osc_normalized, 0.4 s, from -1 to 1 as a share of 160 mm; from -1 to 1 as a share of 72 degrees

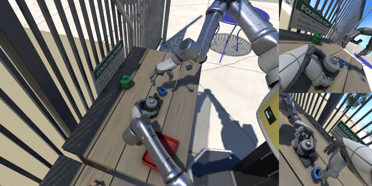R 546 -289 123, 0 0 -100, 100 8 0, 66, tips 12 10 134, 26 92 136, 7 92 136, -11 43 71. L 601 -186 34, -67 -62 -41, -68 73 1, 69, tips 12 -9 134, 27 -94 136, 8 -93 135, -11 -47 60. Camera 604 348 729, 7 -67 -74, -100 -9 -1

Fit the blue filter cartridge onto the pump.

[-0.080, -0.147, -0.269, 0.002, 0.000, 0.107, -0.27, 0.000, 0.000, 0.000, 0.000, 0.000, 0.000, 0.000, 0.000, 0.000, 0.000, 0.000, 0.000, -0.003, 0.000, 0.001, 0.000, 0.000, -0.001, -0.04, 0.000, 0.000, 0.006, 0.000, 0.000, 0.000, 0.000, 0.000, 0.000, 0.000, 0.000, 0.000]
